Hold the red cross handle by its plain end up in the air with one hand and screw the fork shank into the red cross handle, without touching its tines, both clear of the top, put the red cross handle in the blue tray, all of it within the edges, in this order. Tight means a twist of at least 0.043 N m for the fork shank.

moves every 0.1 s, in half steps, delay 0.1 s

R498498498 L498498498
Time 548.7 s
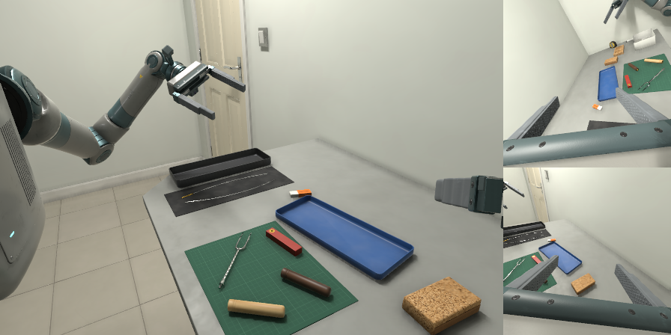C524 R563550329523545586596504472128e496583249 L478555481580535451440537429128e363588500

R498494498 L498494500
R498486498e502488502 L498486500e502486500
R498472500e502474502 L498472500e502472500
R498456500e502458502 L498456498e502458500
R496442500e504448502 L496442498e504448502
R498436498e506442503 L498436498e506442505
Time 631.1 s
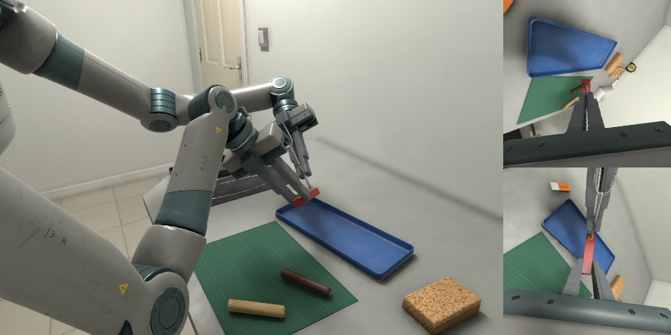C524 R518592406561579510577444469021e455585330 L522587424508559419577445468005e429556475

L496496498558618434500
L498496498558618434500
L498496498558616434500
L498496498557616436500
L498498498555616436500e511474507
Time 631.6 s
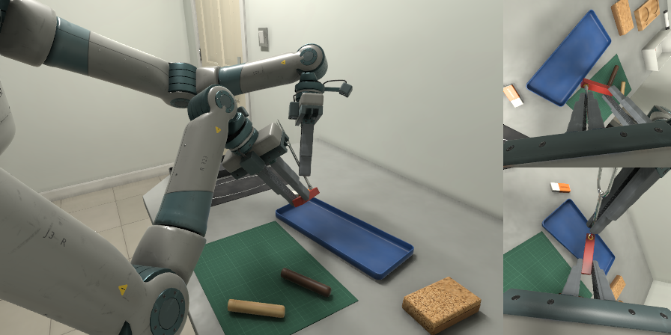C524 R518592406561579511577445469021e455585330 L522587425488590457490456411005e447540471

L498498498553612439511
L498498498523554470500
L498496498486478515500
L498498500456414547500
L500498498445388562500
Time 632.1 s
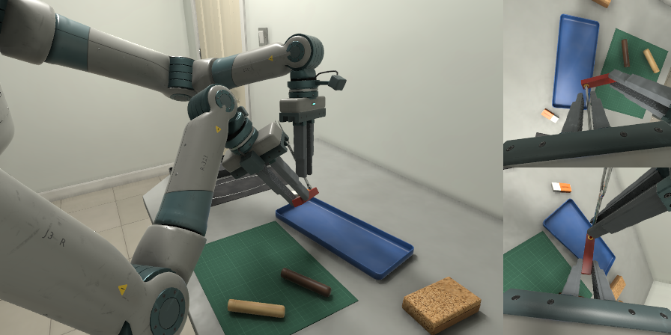C524 R517592406560579511578445470021e455585331 L522587425497598479447480418016e448536473

L498498498442384566500
L498496496442384566500
L496498496443384564500e451562505
L496498498445384564500
L498498498445384564500
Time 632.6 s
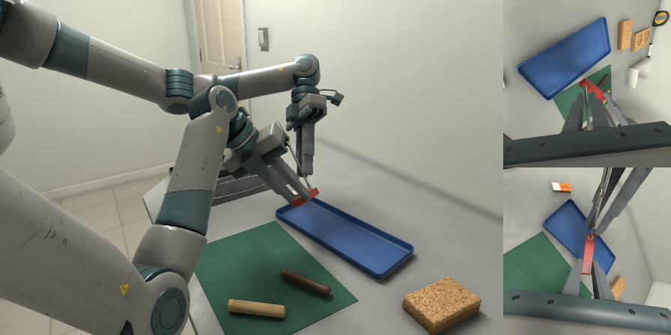C524 R518592406560579511578445470021e455585331 L522587424493574433542441431016e444544472

L498498498442384566500
L498498498442382566500
L498498498443384564500e356594506
L498496498447390561500
L498496498450400555500
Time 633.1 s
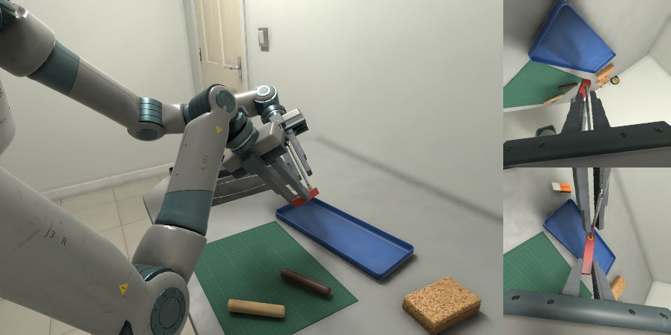C524 R518592406560579511578445470021e455585331 L522587425533546418592466518016e418563476

L498496498461424540484
L498496496489480509500
L500496498517538478500
L502498496539582454500
L502498496551602443500e638434493
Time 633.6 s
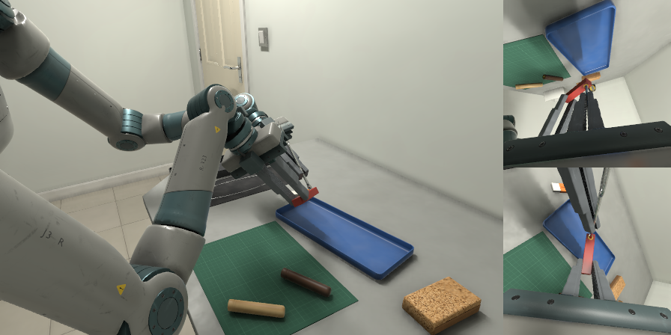C524 R518592406561579511577445469021e455585331 L522587425546542422589481542005e404570476

L498496496555612436500
L496494496558616434500
L496494496558616434500
L496496496558616434500
L496496498558616434500
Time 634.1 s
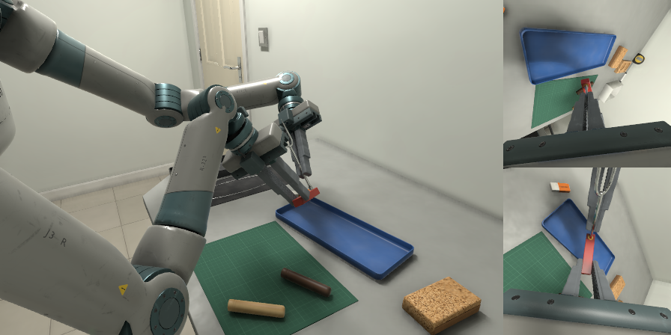C524 R518592406561579511577444469021e455585330 L522587424502564423567441454004e433553474

L498496498558618434500
L498496498558618434500
L498496498557618436500
L498498498557616436500e516470504
L498498498555616438512
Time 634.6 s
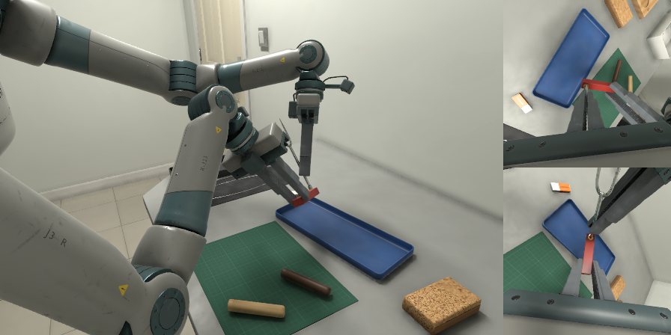C524 R518592406560579511577445469021e455585331 L522587425490593465474464411005e448538472

L498498498532568463500
L498498498495492506500
L498498500463424542500
L500498498445392560500
L498498498443384564500
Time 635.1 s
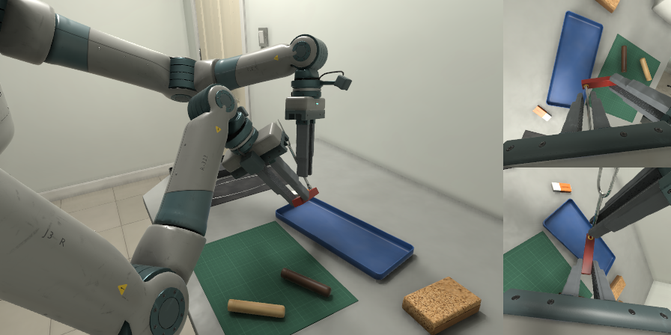C524 R518592406560579511578445470021e455585331 L522587425492596472460471413017e448536472

L498498496443382564500
L496498496445382564500e453560503
L496498498443384564500
L498498498443384564500
L498498500442384566500
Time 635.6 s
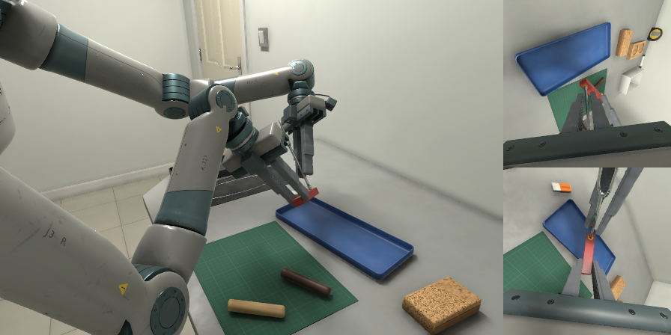C524 R518592406560579511578445470021e455585331 L522587424497569427555440442017e441547472

L500496498442384566500
L498496498442384566500
L498496498445388560500e359586500
L498498498449396557500
L498496496455410547500
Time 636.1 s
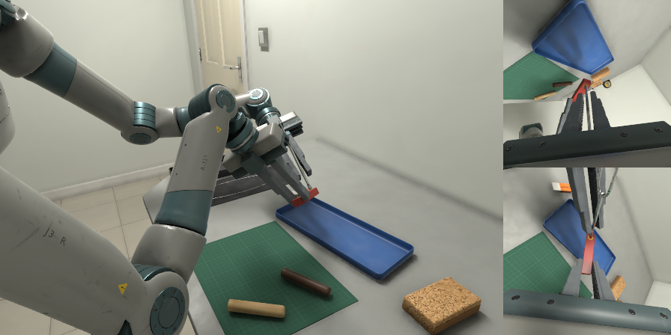C524 R518592406560579511578445470021e455585331 L522587425540544420591474531017e413565476

L498496496468440533500
hold
hold
L500498496498498500500
hold
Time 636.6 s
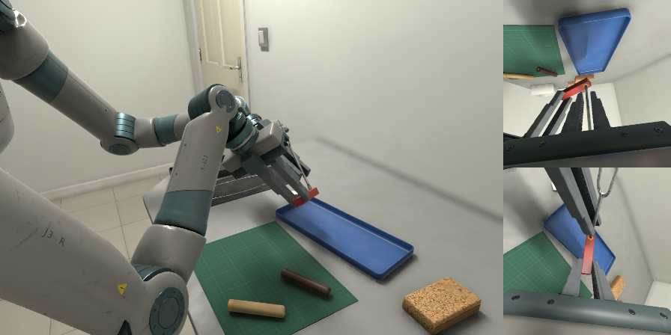C524 R518592406560579511578445470021e455585331 L522587425558540429578498563017e398572475

hold
L498498496516530484484
L498498496532560467500
L502496498544586453500
L500498496548598445500
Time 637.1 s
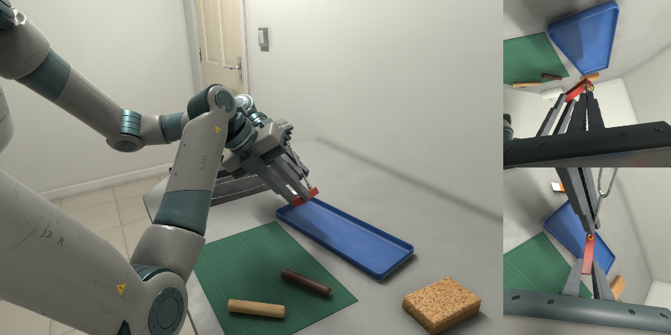C524 R518592406561579511577445469021e455585331 L522587424548541423588483545005e403571476

L500496496553606439500e644424490
L498496496555612436500
L496496496558616434500
L496496496560616434500
L498496498560616434500
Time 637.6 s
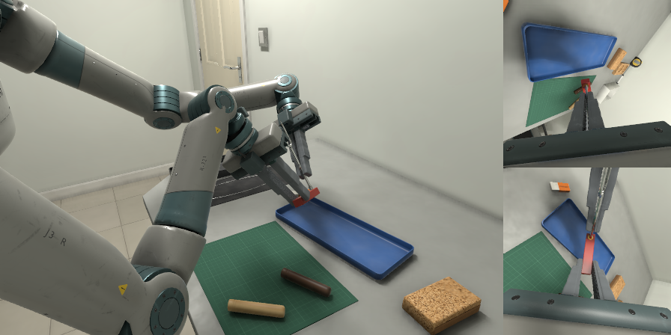C524 R518592406561578510577444469021e455585330 L522588424504562421571443459005e432554474

L498496498558616434500
L498498498558618434500
L498498498556618434500
L498498498556618434500e520468502
L498496498555616436500
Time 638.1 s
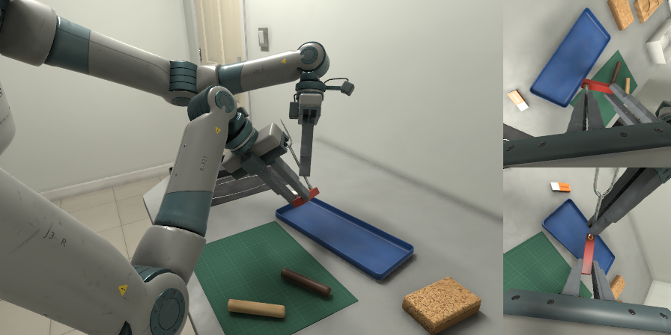C524 R518592406561579511577444469021e455585330 L522587424489592462480461410005e448539471

L498496498542588452511
L500496498505516492500
L500498498470444533500
L500498498447398557500
L498500496443384564500
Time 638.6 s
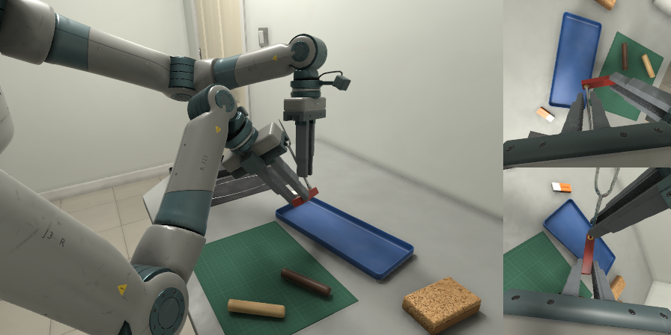C524 R518592406560579511578445470021e455585331 L522587424494597475455475414016e448536472

L496498496443382564500
L496496496445382564500e460556500
L496496498445384564500
L498498498443384564500
L500500500443384564500
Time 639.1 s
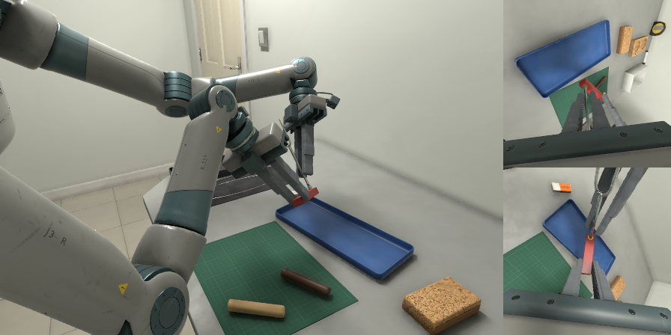C524 R518592406560579511578445470021e455585331 L522587424495571430550441437016e442546472

L500500500443384564500
L498498498445386564500
L496496498445388562500e361586505
L496496496449396557500
L498496498452404551484
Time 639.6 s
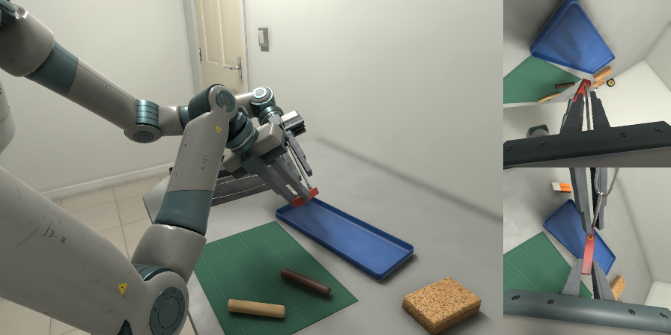C524 R518592406560579511578445470021e455585331 L522588424537545419592470525016e416564476

L498494496473446527500
L500496496500506496500
L500496498528560467500
L502498496544590451500
L500498496551604441500
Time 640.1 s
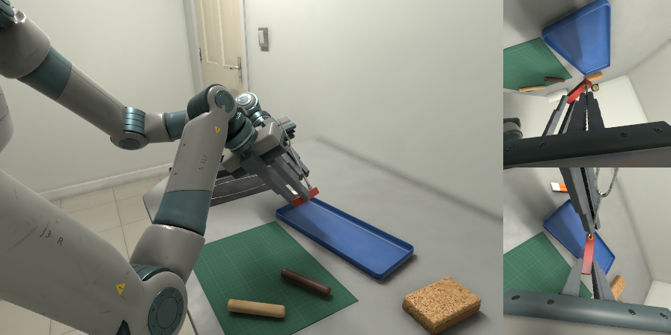C524 R518592406561579511577445469021e455585330 L522588424543543421590477537005e406569476

L498494496553612437500e647418484
L496494496555616436500
L496494496558616434500
L496494498558618434500
L496496498558618434500
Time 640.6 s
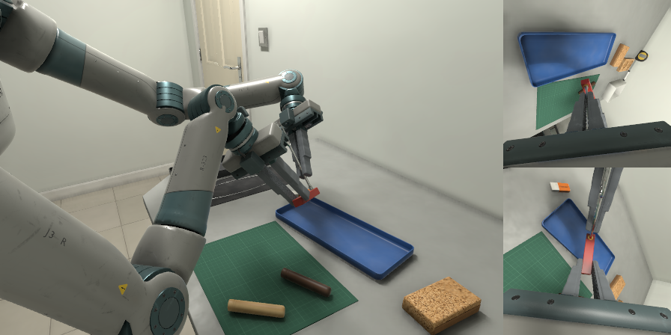C524 R518592406561579510577444469021e455585331 L522588424500566425563441449005e435552474

L498496498558618434500
L498496498557618436500
L498496498557618436500
L498496498557618436500
L498496498551610441511e498480516
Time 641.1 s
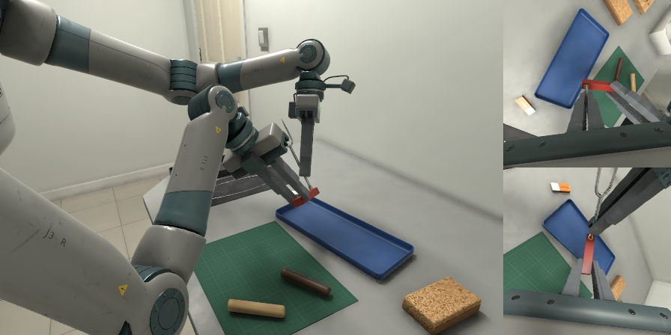C524 R518592406561579511577445469021e455585331 L522588424491594468468467411005e448538471

L498496498523550474500
L498498498487478513500
L500500498461420544500
L498500498449400557500
L498498496449396559500
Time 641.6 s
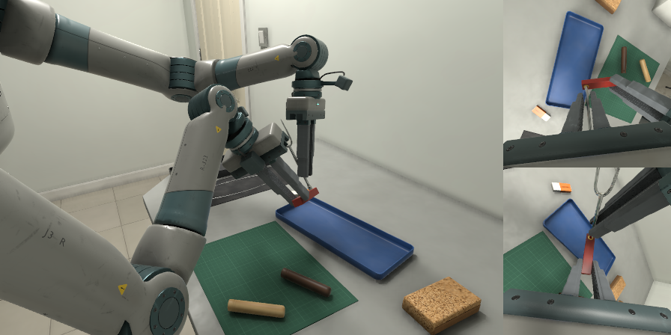C524 R518592406560579511578445470021e455585331 L522587424492596471461471413016e448536472

L496496496449394559500
L496496496449394557500
L498498500449396557500e447560508
L498498500449396557500
L498498500449396559500
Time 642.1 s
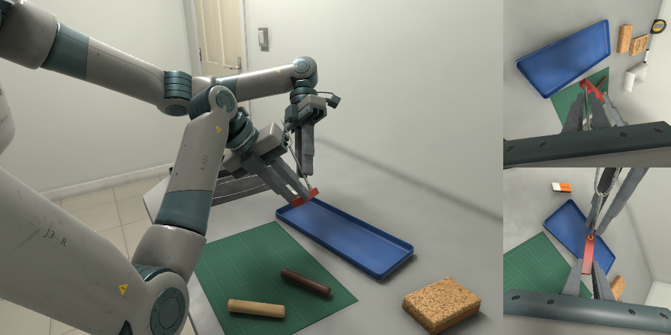C524 R518592406560579511578445470021e455585331 L522587424495572431547441435016e442545472

L498498498449396559500
L498498498454404553484
L498498498479458522500
L500496496512526485500
L502496496537580456500
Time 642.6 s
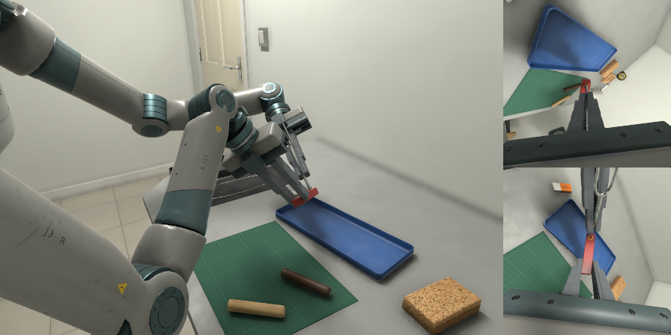C524 R517592406560579511578445470021e455585331 L522587425521551417588453494005e422560476

L503498494548600445500
L498498496553606441500e602424471
R496496500500498500500 L496496498553606441500
R494496499 L494496497553608441500
L496496498551606441500
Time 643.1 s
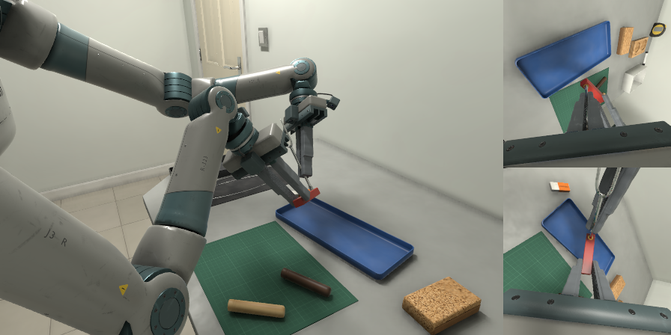C524 R518592406561578510577444469021e455585331 L522588424491577437534443426004e442546472

L498496498551606441500
L498498498551606441500
L498498498551606443500
L498498498546598447514
Re510496499 L498496498518540480500
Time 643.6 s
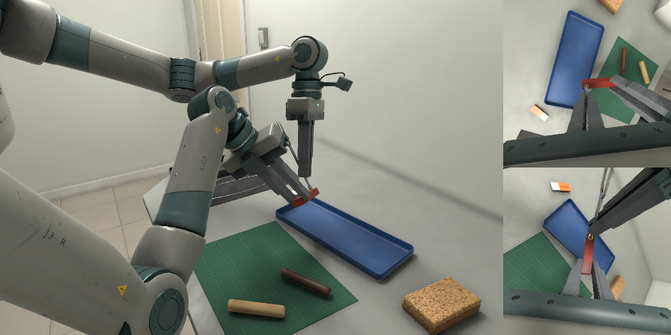C524 R518592405561579511577445469021e455585330 L522588424496598479448480417005e448537472

L498498498486470519500
L500504496460416554500
L501512492452398571500e525522453
L498514486449396577500
L496514481447398579500
